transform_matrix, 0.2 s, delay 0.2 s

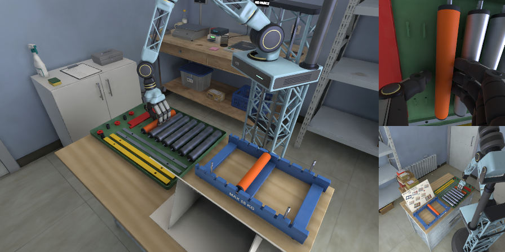R 653 -37 37, -9 17 -98, -47 86 20, 40, tips 0 -32 176, 30 31 178, 0 31 178, -30 31 178. Base. Camera 860 930 715, -30 -74 -60, -93 38 0
matrix: -0.877 -0.471 -0.094 0.653 -0.480 0.860 0.172 -0.037 0.000 0.196 -0.981 0.037; gripper: 0.040; thumb: 0.000 -0.032 0.176; index: 0.030 0.031 0.178; middle: 0.000 0.031 0.178; ring: -0.030 0.031 0.178
base: 0.000 0.000 0.000

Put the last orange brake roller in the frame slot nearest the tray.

matrix: -0.878 -0.470 -0.092 0.653 -0.479 0.861 0.168 -0.038 0.001 0.191 -0.982 0.034; gripper: 0.030; thumb: 0.000 -0.025 0.174; index: 0.030 0.027 0.177; middle: 0.000 0.027 0.177; ring: -0.030 0.027 0.177
